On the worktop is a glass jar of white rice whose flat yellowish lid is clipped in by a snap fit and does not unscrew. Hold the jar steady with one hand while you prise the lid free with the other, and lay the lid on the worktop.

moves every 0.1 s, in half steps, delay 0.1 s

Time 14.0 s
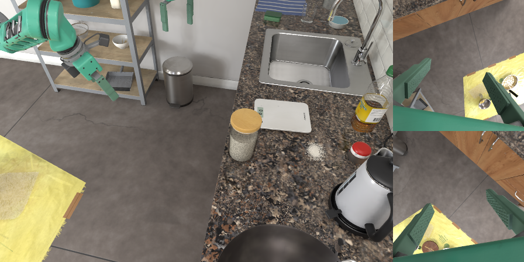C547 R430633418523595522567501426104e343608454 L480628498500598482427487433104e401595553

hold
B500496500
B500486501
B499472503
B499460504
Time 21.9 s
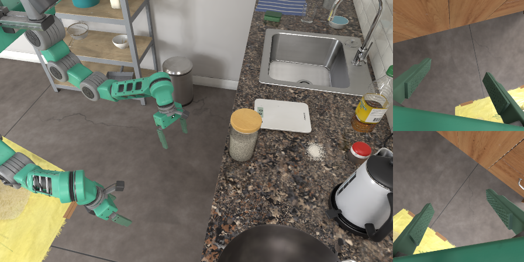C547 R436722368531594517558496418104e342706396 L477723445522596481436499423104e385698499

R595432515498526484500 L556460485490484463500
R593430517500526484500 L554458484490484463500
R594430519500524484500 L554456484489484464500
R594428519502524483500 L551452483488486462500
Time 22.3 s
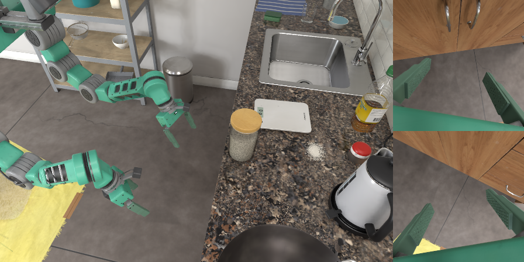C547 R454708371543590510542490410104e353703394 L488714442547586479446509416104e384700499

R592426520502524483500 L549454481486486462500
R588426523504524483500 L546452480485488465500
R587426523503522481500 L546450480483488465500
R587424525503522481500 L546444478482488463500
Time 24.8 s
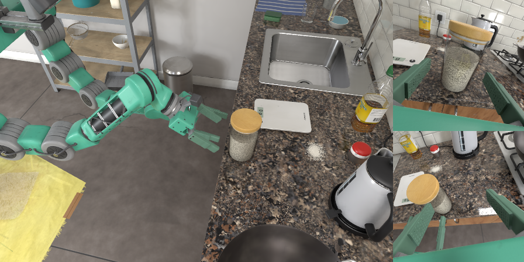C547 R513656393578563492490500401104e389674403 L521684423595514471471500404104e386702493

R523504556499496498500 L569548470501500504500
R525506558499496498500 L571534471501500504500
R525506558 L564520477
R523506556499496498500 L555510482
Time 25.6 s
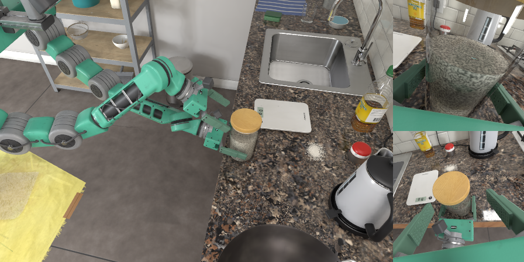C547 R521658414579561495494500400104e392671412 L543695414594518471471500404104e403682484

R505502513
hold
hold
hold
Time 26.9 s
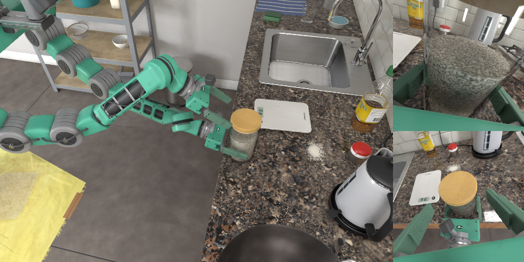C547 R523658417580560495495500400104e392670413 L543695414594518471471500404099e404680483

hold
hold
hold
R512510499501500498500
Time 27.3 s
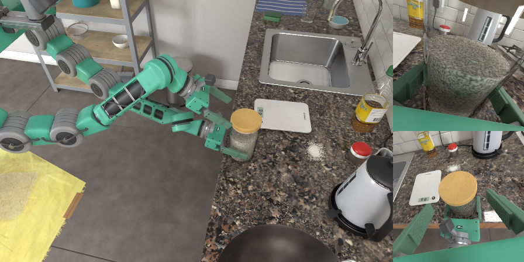C547 R523658417580560495495500400104e392670413 L543695414594518471471500404099e404680483

R529520499501500496500
R547532498501500496500
R557532498498500494500
R557526496
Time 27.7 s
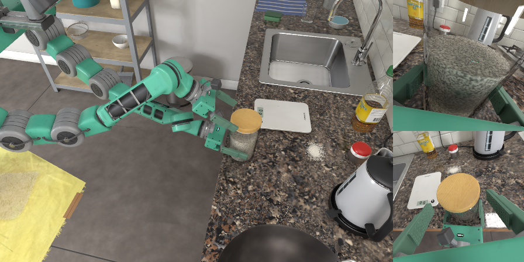C547 R529662416581559496495500400104e393669413 L543695414594518471471500404099e404681483

R550518495
R536508497
R524504498
R512502499
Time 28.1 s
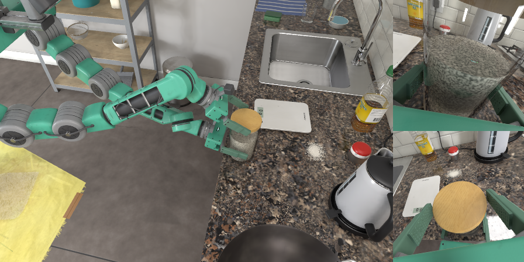C547 R538665416582558495495500400104e398661412 L543695414594518471471500404099e404681483

hold
hold
hold
R500498500500500500481
hold
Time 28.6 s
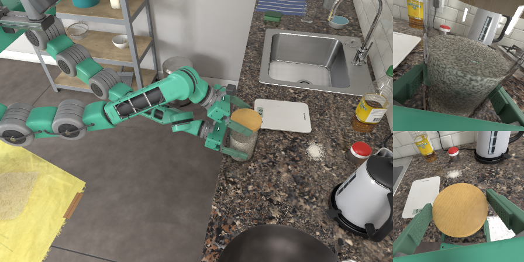C547 R539666416582557495495500400104e398660412 L543695414594518471471500404099e404680483

hold
hold
hold
hold
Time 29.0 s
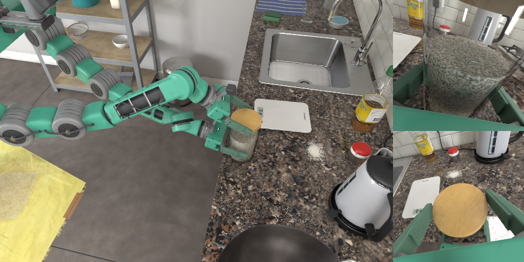C547 R539665416582558495495500400098e398660412 L543695414594518471471500404099e404680483

hold
R500500500
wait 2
R500498500504500499500
R500498500506500498500
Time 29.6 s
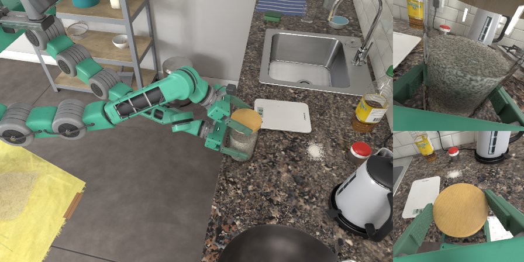C547 R539665416582557495495500400098e398660412 L543695414594518471471500404099e404680483

R499494498510500499500
R499492498514500498500
R501494498515500500500
R499492498514500498500
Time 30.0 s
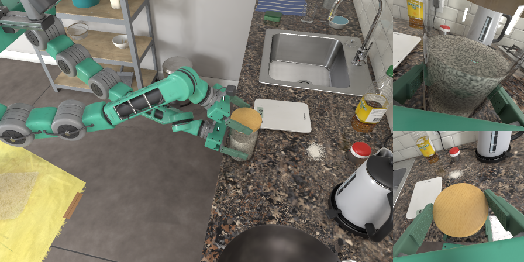C547 R539665416582557499495505400097e398660411 L543695414594518471471500404099e404681483

R500488500514500498500
R499488498512500499500
R501482498504500501500
R500480500494500502500
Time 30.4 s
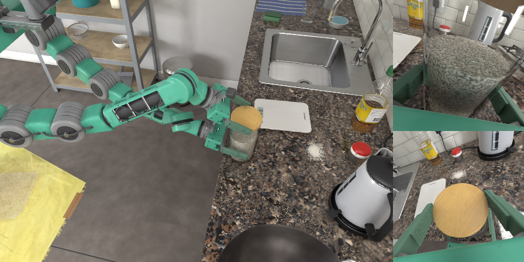C547 R539662415582556504495515401097e398659409 L543695414594518471471500404099e404681483

R501478504486500502500
R499478504482500501500
R501482502482500501500
R501486502484500500500
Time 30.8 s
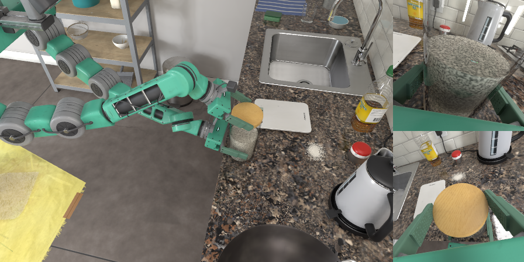C547 R539658416582557499495506400097e399655411 L543695414594518471471500404099e404681483

hold
hold
hold
hold
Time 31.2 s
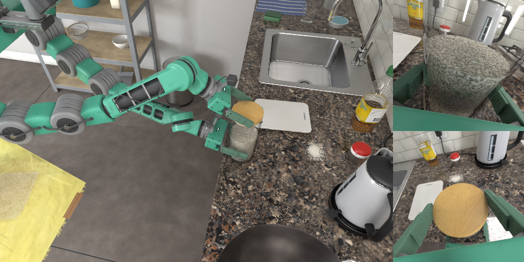C547 R539657416582557496495500400097e399654412 L543695414594518471471500404099e404681483

R499498480500502500500
R499498457500506500500
R499498424500510500500
R498498403500512500500
R496498387500514500500
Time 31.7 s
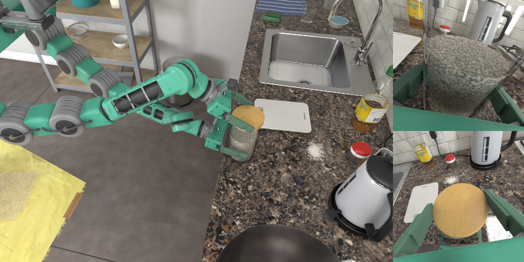C547 R539657406582557492490500400097e399654408 L543695414594518471471500404099e404681483

R497498383500516500500
R497506383500518500500
R495518386498518501500
R496544404498514501500
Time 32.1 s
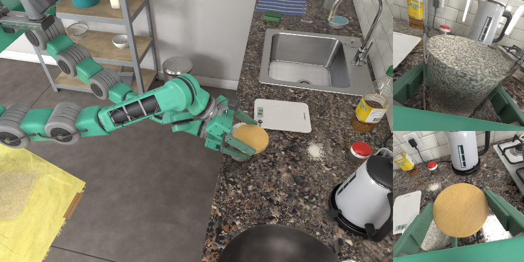C547 R538657383580557483479500402097e399654400 L543695414594518471471500404099e404681483

R497572424500510500500
R499596455
R500606477
R501610496
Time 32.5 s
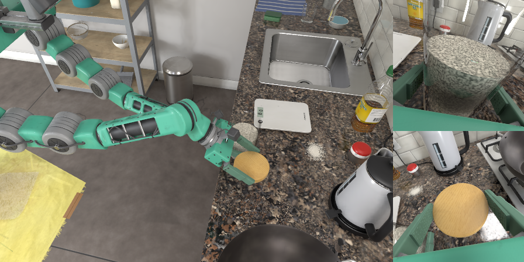C547 R538672370579558479474500404097e397662396 L543695414594518471471500404099e404681483

R500614500
R500606500
R500594500
R500578500
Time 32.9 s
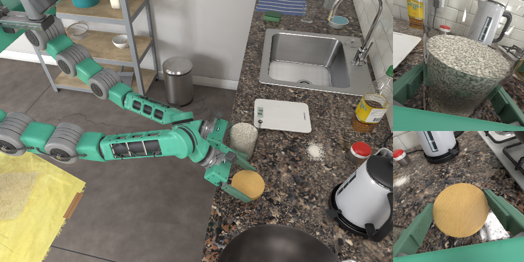C547 R538693369579557478474500404097e395672396 L543695414594518471471500404099e404681483

R500562500
R500540500
R500524500
hold
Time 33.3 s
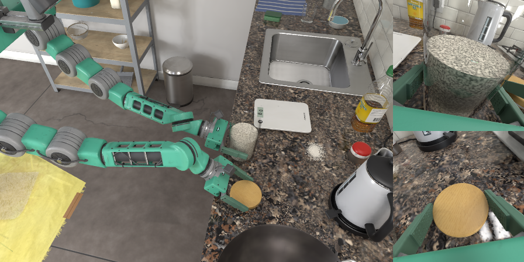C547 R538704369579557478474500404097e394674396 L543695414594518471471500404099e404681483

hold
R500506500500500500510 L500500500500500500510
L500498500
hold
R500504500
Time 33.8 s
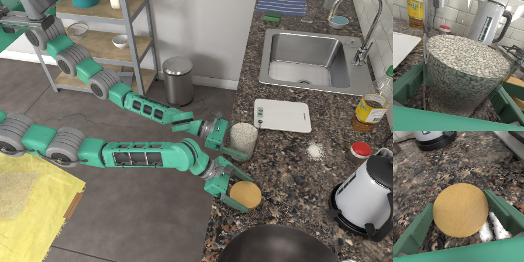C547 R538704369579557478473500404098e394675396 L543695414594518471471500404099e404681483

hold
R500494500 L500498500
R496496501 L496498501
R492492502 L486498504
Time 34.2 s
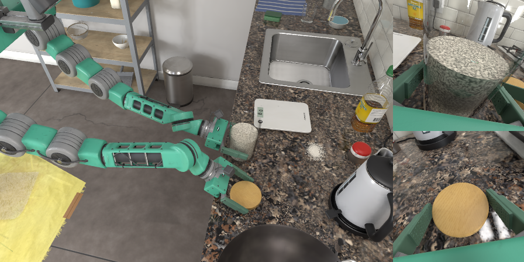C547 R538704369579557478474500404104e394675396 L543694414594518471471500404104e404681483

R481482505 L468500510
R468466510 L446496516
R450452515 L424486524
R440442517 L408478528
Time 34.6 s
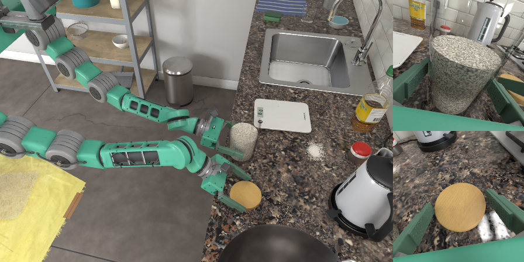C547 R535701370579557478474500404104e392679397 L538694416594518471471500404104e399688486

R436438517 L404466529
R439436518 L408458528
R440438517 L414452526
R446442516 L424454524
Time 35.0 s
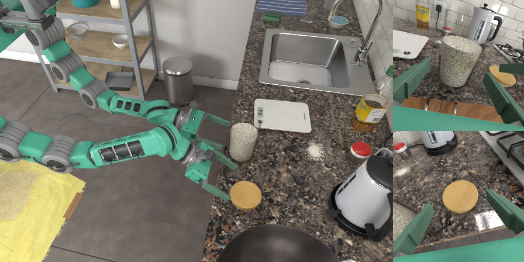C547 R521687374579557478474500404104e384688399 L517687422594518471470500404104e383704494

R454452514 L435460521
R465464509 L453470516
R481480505 L473482509
hold
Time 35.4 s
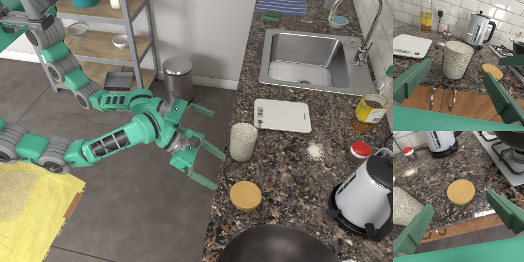C547 R512679376579557478474500404104e381690400 L505680426594518471471500404104e377707496

hold
hold
L500500500
R500500500
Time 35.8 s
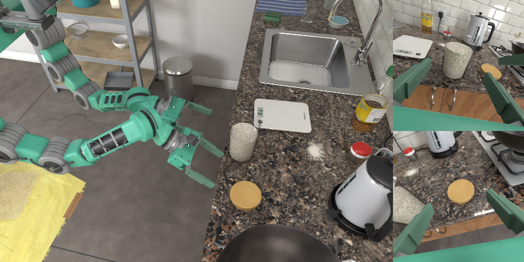C547 R512678376579557478474500404104e381690400 L505679426594518471471500404104e377707496

hold
hold
hold
hold
